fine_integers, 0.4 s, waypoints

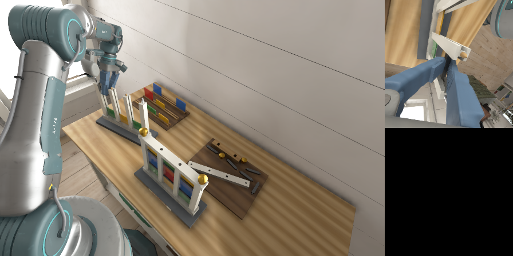R 492 391 952, -38 -4 -93, -92 -11 38, 9. Base. Camera 115 -279 1500, 60 32 -73, 56 -82 11
49185,39133,95221,21189,-18740,-3727,934,0,0,0

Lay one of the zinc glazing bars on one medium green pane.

49118,39204,87040,21277,-18617,-3771,779,8,2,0
